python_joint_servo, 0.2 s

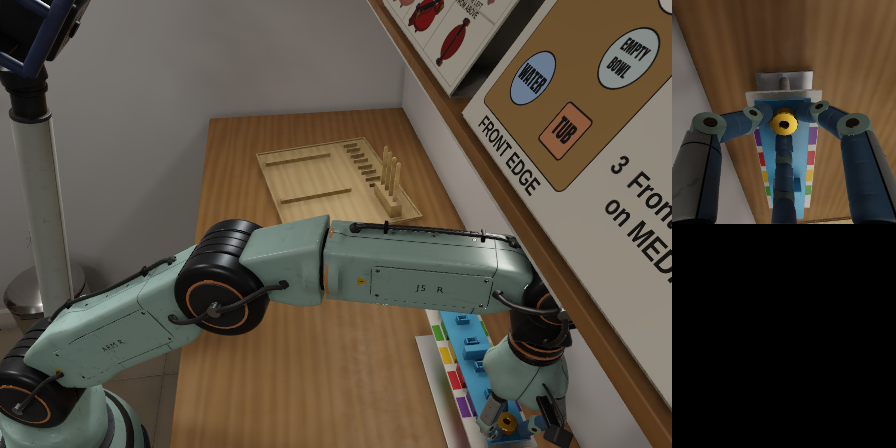R joints 17 36 41 3 91 -163, 589 -168 135, 0 0 -100, -84 54 0, 26, tips 0 -21 146, 18 10 147, -18 11 147. Torso joints 129. Base. Camera 320 -516 756, 10 78 -62, 99 -12 0
arm.servo_j([0.294, 0.628, 0.719, 0.058, 1.592, -2.853])
arm.gripper.move(0.026)
arm.move_thumb(0.000, -0.021, 0.146)
arm.move_index(0.018, 0.010, 0.147)
arm.move_middle(-0.018, 0.011, 0.147)
torso.move(0.129)
base.move(0.000, 0.000, 0.000)

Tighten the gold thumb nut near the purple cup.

arm.servo_j([0.294, 0.627, 0.721, 0.057, 1.593, -2.443])
arm.gripper.move(0.010)
arm.move_thumb(0.000, -0.022, 0.146)
arm.move_index(0.016, 0.009, 0.146)
arm.move_middle(-0.016, 0.010, 0.146)
